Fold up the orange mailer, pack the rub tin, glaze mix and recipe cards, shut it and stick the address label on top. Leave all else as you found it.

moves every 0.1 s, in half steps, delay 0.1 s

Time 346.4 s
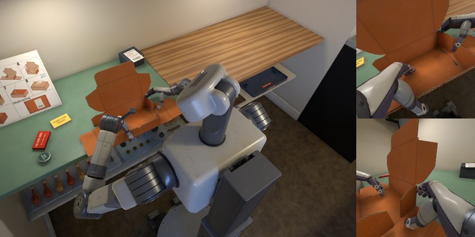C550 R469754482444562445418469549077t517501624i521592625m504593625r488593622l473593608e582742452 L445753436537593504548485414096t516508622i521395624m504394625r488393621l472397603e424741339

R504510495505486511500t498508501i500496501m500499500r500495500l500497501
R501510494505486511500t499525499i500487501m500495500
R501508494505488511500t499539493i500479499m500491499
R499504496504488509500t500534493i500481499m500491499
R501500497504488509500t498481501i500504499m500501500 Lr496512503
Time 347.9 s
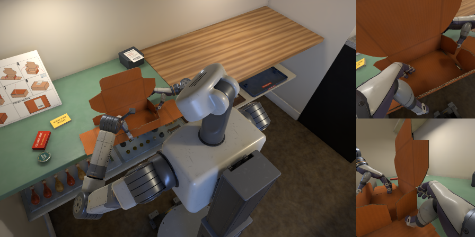C550 R469753480445558440417456534066t517507624i521588625m504588625r488588622l472590609e578744451 L445753436536593505548487413096t516510623i521395624m504394625r485401624l472397603e423741338

Lr499495499
Rt494492499 Lr500495499
Lr500495498
Lr501495498
Lr501496498
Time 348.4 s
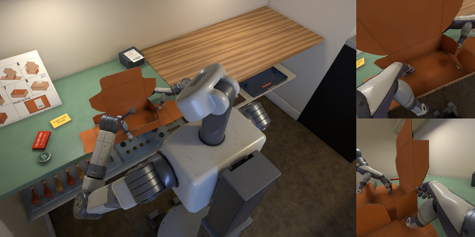C550 R470753480445558440417457534067t517506624i521588625m504588625r488588622l472590609e578744451 L445753436536593505548486413096t516508622i521395624m504394625r486395622l472396603e423741338

Rt493492499 Lr501496499
R501510502t493493499 Lt500500501
R501512502i501500500 Lr501500500
R501504504t492494499 Lr501502501
R501492512t492495499 Lt500498500
R512486528499502498500
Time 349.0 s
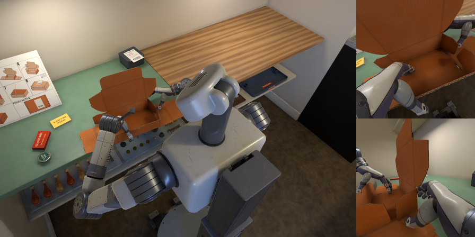C550 R470753480445558440417457534068t516505624i521588625m504588625r488588622l472590609e578744451 L445753436537593505548485413096t516510623i521395624m504394625r487392621l472396603e423741338

R525490544498506494500t495499499
R547490551497516488500t501502501i499500500
R565488550493524483500t505504501 Lr499502500
R573490543492526481500
R570492532489528481500
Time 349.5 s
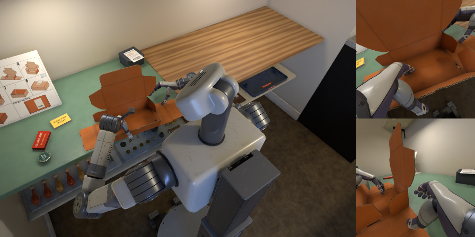C550 R479750491444561444417465544070t511503624i521588625m504588625r488588622l472590609e585740454 L445753436537593505548486413096t516509622i521395624m504394625r488392621l472396603e423741339

R559494508488528482500t502501500
R548496482484526484500
R539498461483526485500e578474486 Lr500500501
R534498455482526484500 Lt499499500
R532498454483524485500
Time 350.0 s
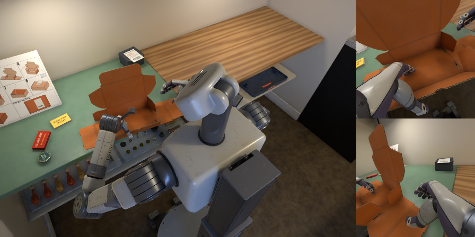C550 R494748491441564451428485567067t515506624i521588625m504588625r488588622l472590609e606734452 L445753436537593505548486413096t516509622i521395624m504394625r488393621l472396603e423741338

R531498457484524487500
R521500471489516491500
hold
R500500500497500499500 Lr499501500
R498500501 Lt501500501
